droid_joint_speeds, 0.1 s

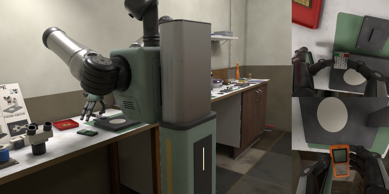R joints 139 28 -123 144 -53 21 -84, 329 -131 89, -1 -1 -100, 22 -97 1, 43, tips 0 -31 145, 23 30 147, 0 29 147, -23 29 147. L joints 117 4 -116 93 -65 25 -84, 510 -17 57, 1 1 -100, 13 -99 -1, 27, tips 0 25 129, 23 -87 140, 0 -20 131, -23 -87 140. Torso joints 581. Base. Camera -578 661 372, 70 -69 -17, -70 -71 -4

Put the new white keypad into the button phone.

[0.00, 0.00, 0.00, 0.00, 0.00, 0.00, 0.00, 0.78, 0.000, 0.000, 0.000, 0.000, 0.000, 0.000, 0.000, 0.000, 0.000, 0.000, 0.000, 0.000, 0.06, 0.55, 0.10, 0.94, -0.03, -0.38, 0.50, 0.90, 0.000, 0.000, 0.000, 0.000, 0.000, 0.000, 0.000, 0.000, 0.000, 0.000, 0.000, 0.000, 0.000, 0.000, 0.000, 0.00]
